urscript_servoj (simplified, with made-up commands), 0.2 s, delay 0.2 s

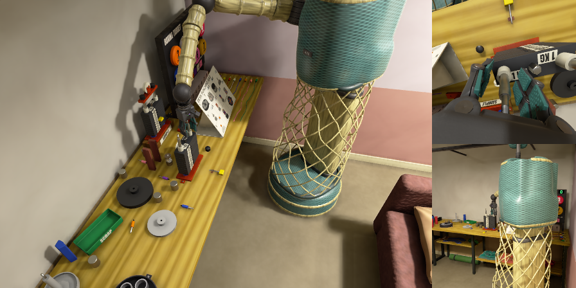R joints 107 24 41 84 -65 -51 125, 841 -161 229, 0 1 -100, 99 17 0, 52. Torso joints 836. Base. Camera 1274 907 1194, -35 -64 -69, -84 54 -7
servoj([1.8604, 0.4178, 0.7141, 1.4680, -1.1374, -0.8979, 2.1770])
rq_move(137)
set_torso([0.836])
set_base([0.000, 0.000, 0.0000])

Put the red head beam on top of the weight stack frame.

servoj([1.9504, 0.3024, 0.5168, 1.4691, -0.9077, -0.7712, 2.0711])
set_torso([0.834])
set_base([0.000, 0.000, 0.0001])
